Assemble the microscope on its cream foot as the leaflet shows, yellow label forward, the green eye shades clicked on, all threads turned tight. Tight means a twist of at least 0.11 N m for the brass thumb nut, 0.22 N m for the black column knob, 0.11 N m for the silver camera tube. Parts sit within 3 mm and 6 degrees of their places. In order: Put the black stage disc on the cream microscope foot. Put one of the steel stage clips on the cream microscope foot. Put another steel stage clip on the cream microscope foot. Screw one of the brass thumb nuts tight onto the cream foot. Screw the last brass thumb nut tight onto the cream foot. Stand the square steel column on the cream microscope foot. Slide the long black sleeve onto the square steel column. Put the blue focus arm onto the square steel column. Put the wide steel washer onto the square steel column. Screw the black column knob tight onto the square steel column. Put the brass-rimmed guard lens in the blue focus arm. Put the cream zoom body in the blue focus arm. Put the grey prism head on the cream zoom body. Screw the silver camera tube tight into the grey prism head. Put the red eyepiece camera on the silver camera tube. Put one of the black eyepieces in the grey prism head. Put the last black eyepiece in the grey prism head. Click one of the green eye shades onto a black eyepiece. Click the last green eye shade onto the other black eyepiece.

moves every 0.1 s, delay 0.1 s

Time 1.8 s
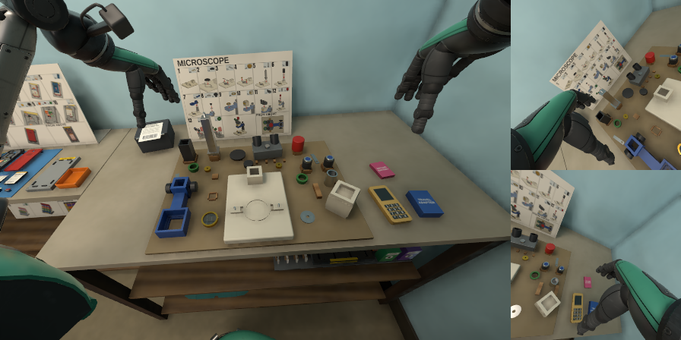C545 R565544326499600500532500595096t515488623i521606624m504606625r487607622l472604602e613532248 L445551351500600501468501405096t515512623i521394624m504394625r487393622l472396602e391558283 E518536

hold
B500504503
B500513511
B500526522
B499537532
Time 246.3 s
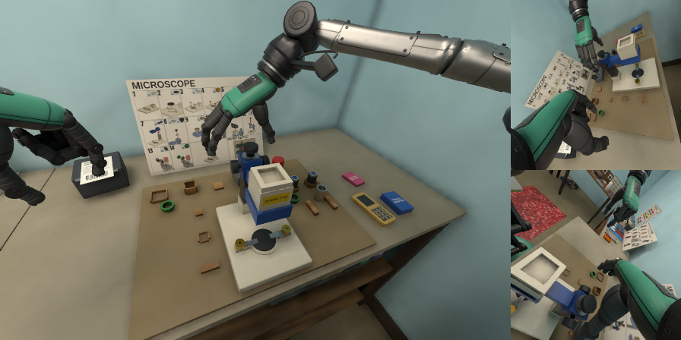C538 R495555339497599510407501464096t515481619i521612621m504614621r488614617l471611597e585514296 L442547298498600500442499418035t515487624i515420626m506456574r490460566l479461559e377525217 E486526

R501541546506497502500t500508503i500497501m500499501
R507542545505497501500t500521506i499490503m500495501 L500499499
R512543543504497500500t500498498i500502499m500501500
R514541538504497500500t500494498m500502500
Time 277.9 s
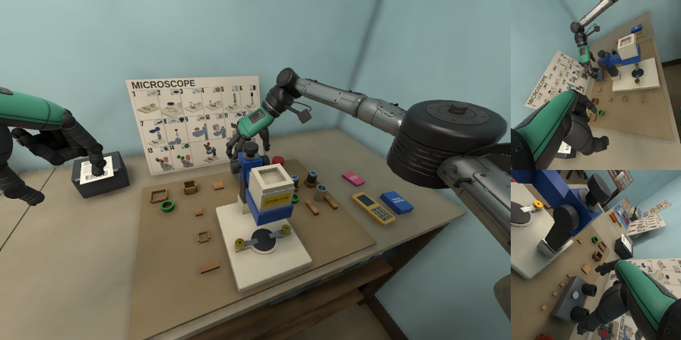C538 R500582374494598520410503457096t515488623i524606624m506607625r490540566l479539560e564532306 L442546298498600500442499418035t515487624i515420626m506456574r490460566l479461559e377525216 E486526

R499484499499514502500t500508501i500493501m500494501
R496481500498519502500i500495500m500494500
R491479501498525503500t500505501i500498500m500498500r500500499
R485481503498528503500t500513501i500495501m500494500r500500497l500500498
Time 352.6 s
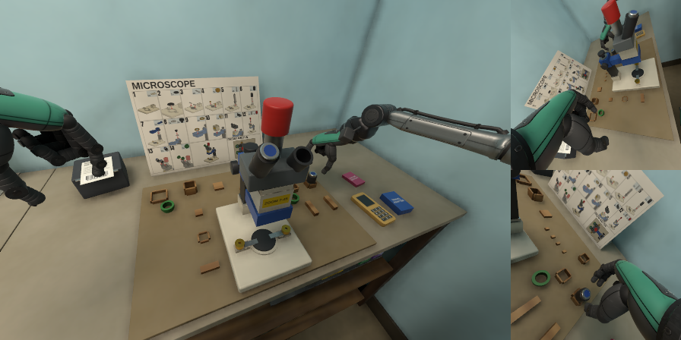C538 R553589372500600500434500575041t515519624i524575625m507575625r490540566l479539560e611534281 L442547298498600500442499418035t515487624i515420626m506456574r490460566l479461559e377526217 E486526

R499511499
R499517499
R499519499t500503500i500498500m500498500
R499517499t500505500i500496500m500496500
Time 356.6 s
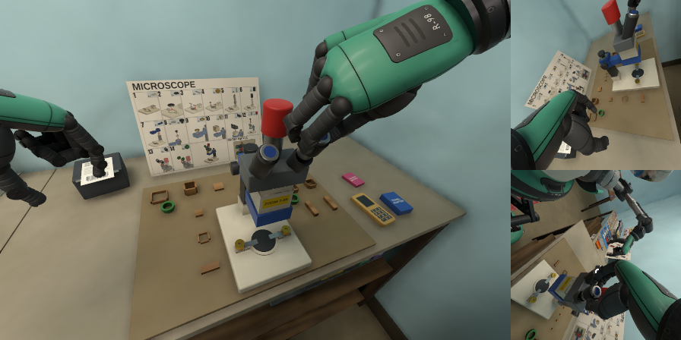C537 R522530302484585550406504465022t515528624i524565625m506566625r490542556l478541551e620526265 L442547298498600500442499418035t515487624i515420626m506456574r490460566l479461559e377526217 E486526

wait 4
R501501499
R501503500
R501505501500499500500
R500505501
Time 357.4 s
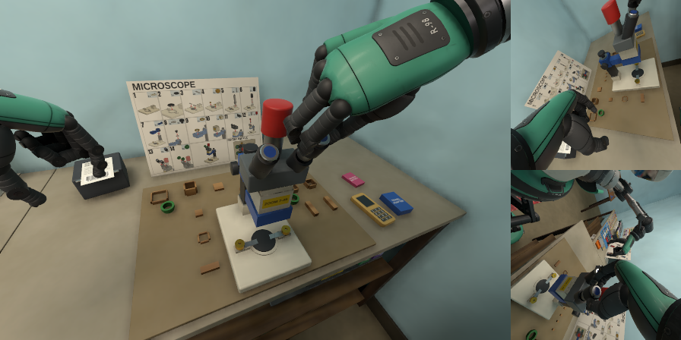C537 R522530302484585550406503465022t515528624i524565625m506566625r490542556l478541551e621526265 L442547298498600500442499418035t515487624i515420626m506456574r490460566l479461559e377526217 E486526

R500504501
R500504502
R499505502
R499505502
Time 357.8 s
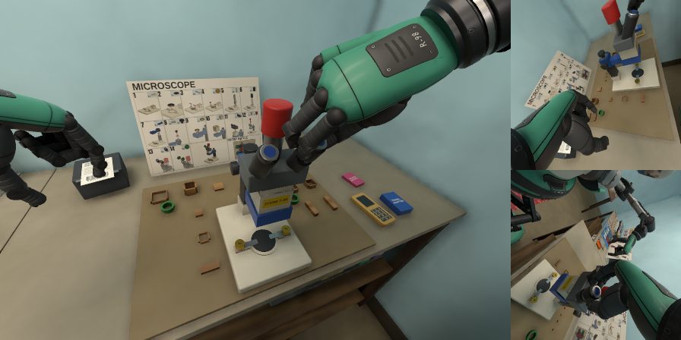C537 R522532303484585550407503464022t515528624i524565625m506566625r490542556l478541551e621527265 L442547298498600500442499418035t515487624i515420626m506456574r490460566l479461559e377526217 E486526

R500504502
R500504501
R499504501
hold
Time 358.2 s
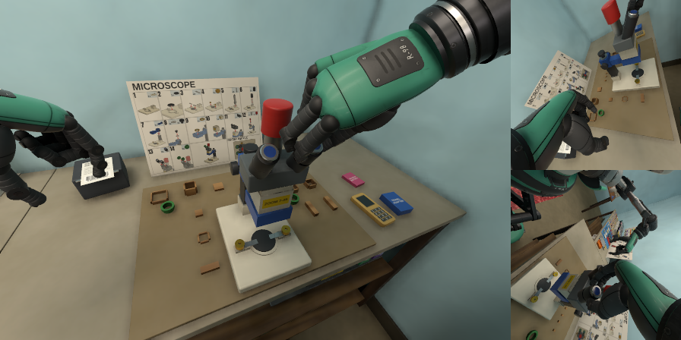C537 R521534304484585550407503464022t515528624i524565625m506566625r490542556l478541551e621528265 L442547298498600500442499418035t515487624i515420626m506456574r490460566l479461559e377526217 E486526

R500501500
R500500499
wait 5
Rt501509498i499496499m500496499
R500499499t499500500i500499500m500499500
Rt500499500i500501500m500501500
Rt500499500i500502500m500502500
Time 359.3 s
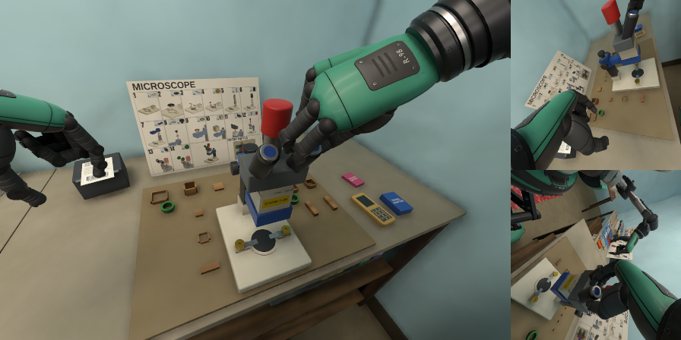C537 R521535304484585550407503464024t515527624i524566625m506566625r490542556l478541551e621528265 L442547298498600500442499418035t515487624i515420626m506456574r490460566l479461559e377526217 E486526

Rt500499500i500502500m500502500
Rt500498500i500503500m500503500
Rt500496500i500504500m500504500r500500503l500500502
Rr500499504l500499503
Rm500502500r500497504l501498506
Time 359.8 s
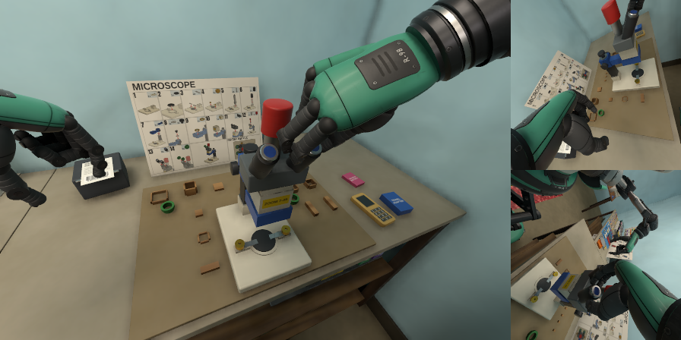C537 R521535304484585550407503464029t515525624i524569625m506569625r490542556l478541551e621528265 L442547298498600500442499418035t515487624i515420626m506456574r490460566l479461559e377526217 E486526

Rr500499505
Rt500499500r500500504l500500503
Rr500501503l500500502
R502496496r500500502l500500502
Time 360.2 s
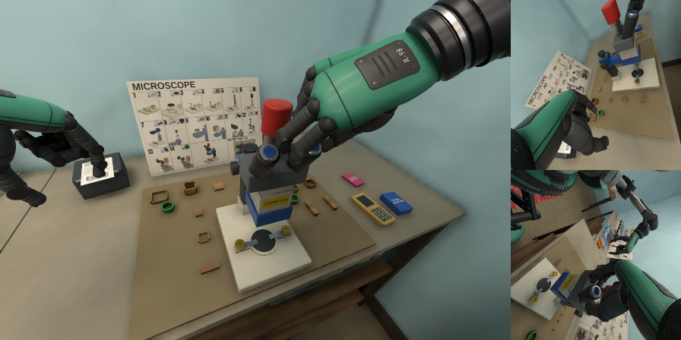C537 R521535304484585550407503464035t515522624i524572625m506572625r490540563l479540557e621528265 L442547298498600500442499418035t515487624i515420626m506456574r490460566l479461559e377526217 E486526

R503489492r500500502
R508479492t500495500i499506500m500506500
R515468495t500494500
R525467507498501500500i500505500m500505500
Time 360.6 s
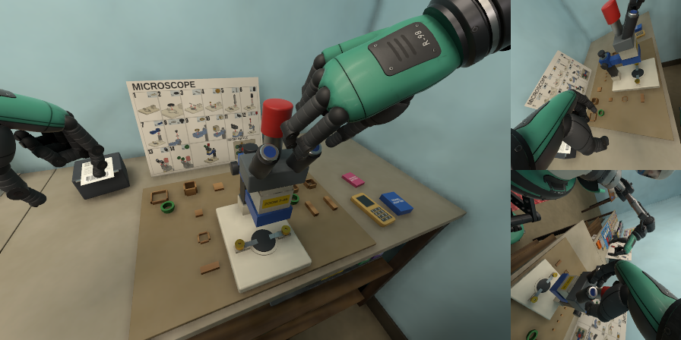C537 R522532303484585550407503464036t515521624i524572625m506572625r490541565l478540559e621527265 L442547298498600500442499418035t515487624i515420626m506456574r490460566l479461559e377526217 E486526

R535476525497502501500i500502500
R537492542495503501500
R532509552495503500500
R521524554494503499500
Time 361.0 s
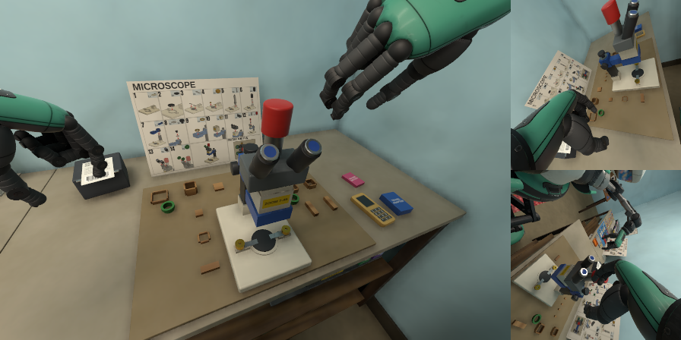C537 R535521312484587547406500466047t515516624i524578625m506578625r490541566l478540559e621527265 L442547298498600501442499418035t515487624i515420626m506456574r490460566l479461559e377526217 E486526

R510535553494503498500
R502543548493503498500e489498517
R497550542493503498500
R494554536492503497500
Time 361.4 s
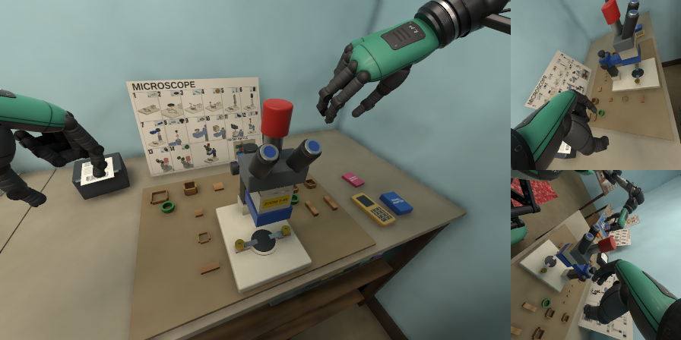C537 R541534334486592538405498470048t515516624i524578625m506578625r490541566l478540559e618528270 L442547298498600500442499418035t515487624i515420626m506456574r490460566l479461559e377526217 E486526

R492558530491503497500
R491561525491503497500
R491563520490503497500e485507520
R492564516489503496500
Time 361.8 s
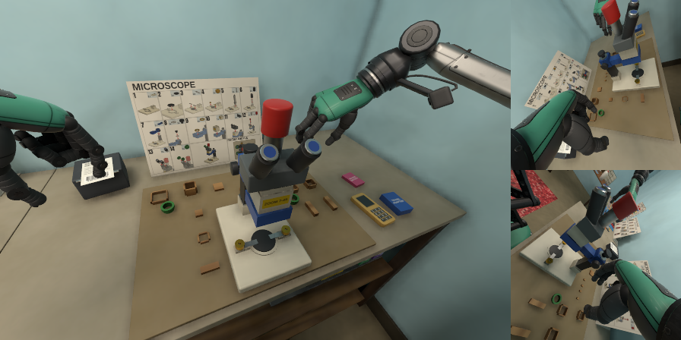C537 R538557347491596526404498474048t515516624i524578625m506578625r490541566l478540559e613530279 L442547298498600500442499418035t515487624i515420626m506456574r490460566l479461559e377526217 E486526

R493564512489503496500
R495562509489503496500
R497556505489502496500e481512518
R498544502492502497500
